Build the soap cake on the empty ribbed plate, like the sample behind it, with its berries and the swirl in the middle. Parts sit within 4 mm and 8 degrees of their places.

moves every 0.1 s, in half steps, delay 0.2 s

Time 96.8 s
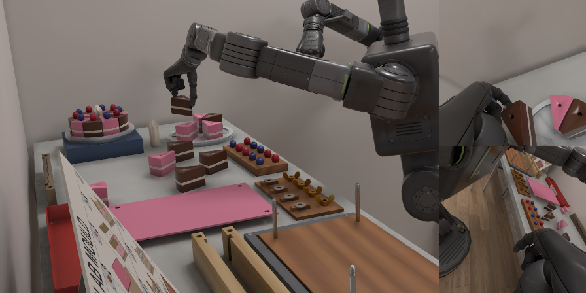C516 R570586707500600500468500405051t515501625i515592626m506543574r490540566l479539559e637572759 L470593694494600507565509424043t514492624i515414626m506455563r490457556l478458551e513551593

L505500514501506502500
hold
L500496497501500502500
L500498497
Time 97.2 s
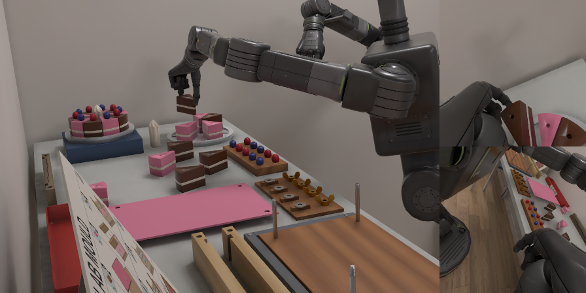C516 R570586707500600500468500405051t515501625i515592626m506543574r490540566l479539559e637572759 L473594703494599509558511419043t514492624i515414626m506455563r490457556l478458551e515555603

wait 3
L502496496
L501496494
hold
hold
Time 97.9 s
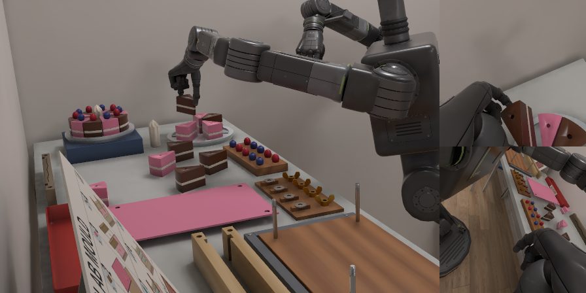C516 R570586707500600500468500405051t515501625i515592626m506543574r490540566l479539559e637572759 L473594703493599509558511419043t514492624i515414626m506455563r490457556l478458551e515555603

hold
L502502496502500499500
L502510493502498496500
L502524493
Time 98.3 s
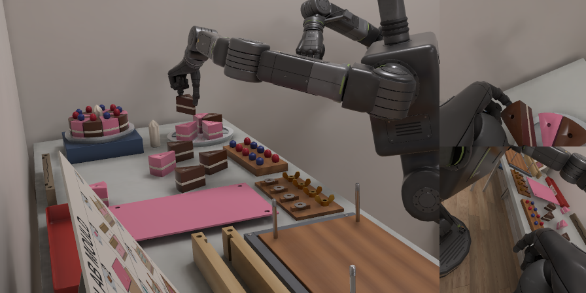C516 R570586707500600500468500405051t515501625i515592626m506543574r490540566l479539559e637572759 L472594702493599509558512419043t514492624i515414626m506455563r490457556l478458551e515555603

L502534496
L500542497
L500542497
L500536497
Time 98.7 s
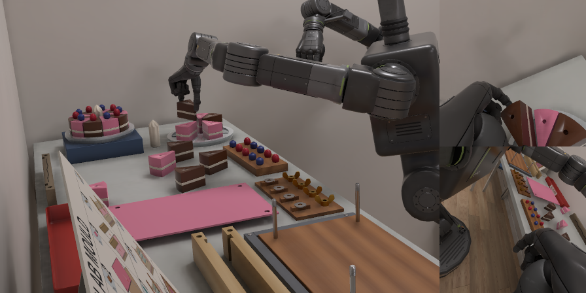C516 R570586707500600500468500405051t515501625i515592626m506543574r490540566l479539559e637572759 L473600702495599510559511420043t514492624i515414626m506455563r490457556l478458551e514557602

L502530496
L502520496
L504512495e500500500
L504504492
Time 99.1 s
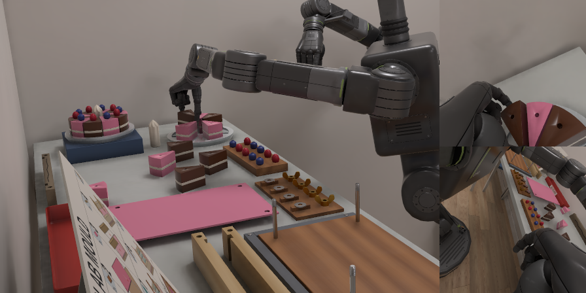C516 R570586707500600500468500405051t515501625i515592626m506543574r490540566l479539559e637572759 L473607702495599510559511420043t514492624i515414626m506455563r490457556l478458551e513561602

L506500491499500498500
L504500492494500495500
L502500499490500493500
L498500504488500491500
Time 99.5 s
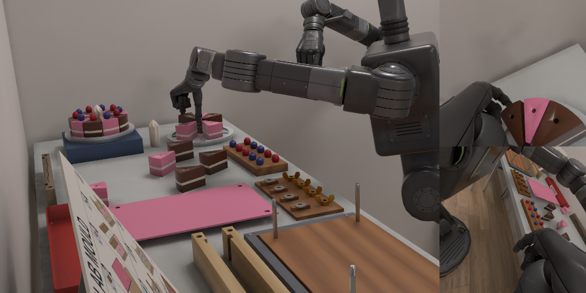C516 R570586707500600500468500405051t515501625i515592626m506543574r490540566l479539559e637572759 L473609701496599509559510420043t514492624i515414626m506455563r490457556l478458551e513561601

L496502505490500493500
L500500503494500495500
hold
hold
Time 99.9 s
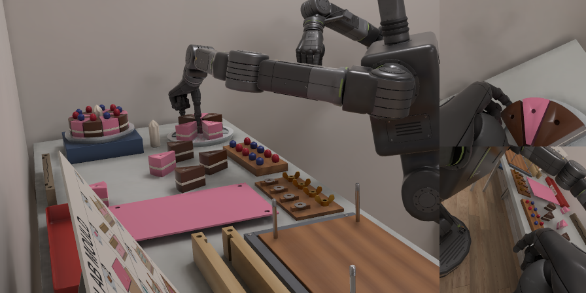C516 R570586707500600500468500405051t515501625i515592626m506543574r490540566l479539559e637572759 L473610701501600502559501419043t514492624i515413626m506455563r490457556l478458551e515562606

hold
L500498497t501494500i501506500
Lt499500500i500501500
Lt500501500i500499500
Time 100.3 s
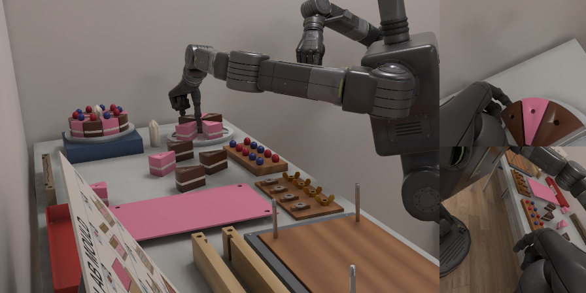C516 R570586707500600500468500405051t515501625i515592626m506543574r490540566l479539559e637572759 L473610701501600502559500419043t514492624i515413626m506455563r490457556l478458551e515562607

Lt500502500i500498500
Lt500502500i500498500
Lt500502500i500497500
Lt500503500i500497500
Lt501504500m500501505r500502504l500502504
Li500498500m500502507r500501503l500501503
Lm500502508r500502507l501502506
Lm500500506r500501504l500500503
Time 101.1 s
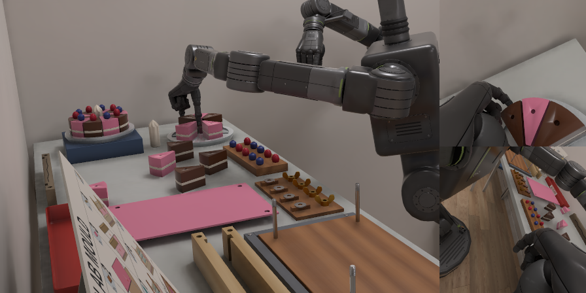C516 R570586707500600500468500405051t515501625i515592626m506543574r490540566l479539559e637572759 L473610702501600502559501419050t514497624i515409626m506456564r490457556l478458551e515562607

Lt500501500m500499504r500500504l500500503
Lr500500502l500500502
Lr500500502
L502490496m500500501r500500502
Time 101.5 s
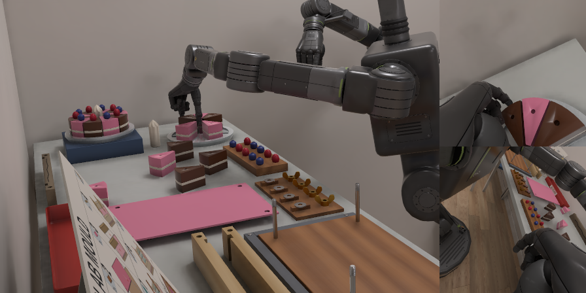C516 R570586707500600500468500405051t515501625i515592626m506543574r490540566l479539559e637572759 L473610702501600502559501419052t515499624i515407626m506457573r490459563l478460557e515562607

L502482496r500500502l501500501
L504466485500506500500r500501501
L508454467500518500500r500501501
L514456438500532500500t500504500i500495500l500501501
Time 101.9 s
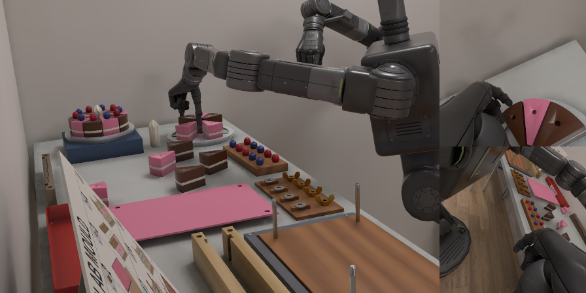C516 R570586707500600500468500405051t515501625i515592626m506543574r490540566l479539559e637572759 L473608701501600502559501419053t515499624i515407626m506456574r490459565l479460559e515562607

L518472407500548500500
L523488383500560500500
L526496374500566500500
L528498370500570500500
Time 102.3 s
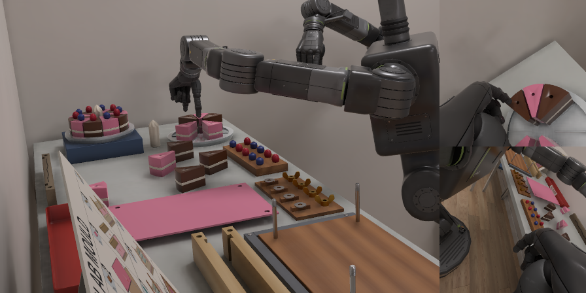C516 R570586707500600500468500405051t515501625i515592626m506543574r490540566l479539559e637572759 L475601689501600501539500408058t515503624i515403626m506456574r490460566l479461560e511560595

L530498369499570498500e491530400
L528498370499570498500e497526412
L528500370499570498500e503524420
L528502370500570500500e505526426
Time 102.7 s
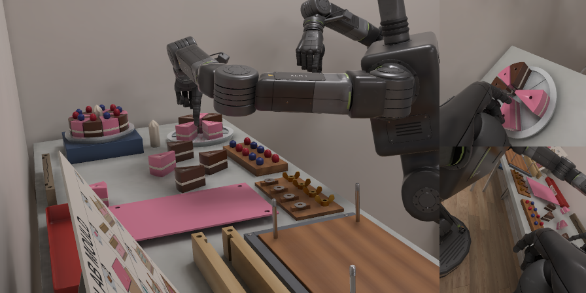C516 R570586707500600500468500405051t515501625i515592626m506543574r490540566l479539559e637572759 L480601665501600500495501400059t515503624i515402626m506456574r490460566l478461560e507566573

L528504370500570500500e508522434
L528504370499570498500e510518440
L528504370499570498500e511514447
L527504375499568498500e513512450
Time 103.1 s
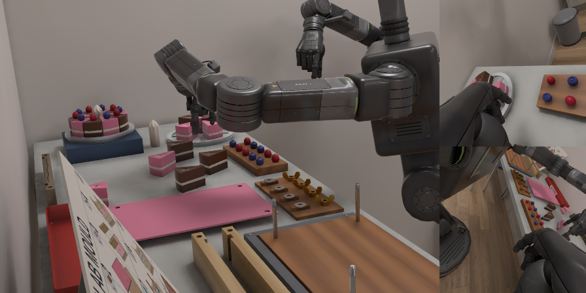C516 R570586707500600500468500405051t515501625i515592626m506543574r490540566l479539559e637572759 L486602640500600501451500413059t515503624i515402626m506456574r490460566l478461560e508570557

L524504385499562498500e514510455
L520504410499548498500e511506467
L513502443499532498500
L507500470497516500500
